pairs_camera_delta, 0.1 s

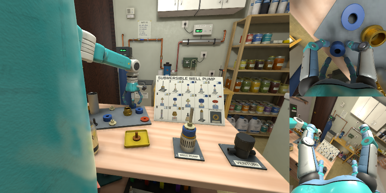R 245 -294 -30, -21 -25 94, 95 18 26, 126, tips 0 -73 123, 72 0 123, 0 72 123, -72 0 123. L -72 36 722, -1 94 33, 13 33 -94, 55, tips 0 34 123, 34 0 123, 0 -34 123, -34 0 123. Base. Head 60 19. Camera 311, 0 -95 -33

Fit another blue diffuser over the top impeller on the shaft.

R: position x=+0 y=+0 z=+0 | L: position x=-1 y=+9 z=+4 rotation rx=+0.1 ry=+0.0 rz=+0.0 grip=-10 thumb thumb_x=+0 thumb_y=-4 thumb_z=+0 index index_x=-4 index_y=+0 index_z=+0 middle middle_x=+0 middle_y=+4 middle_z=+0 ring ring_x=+5 ring_y=+0 ring_z=+0
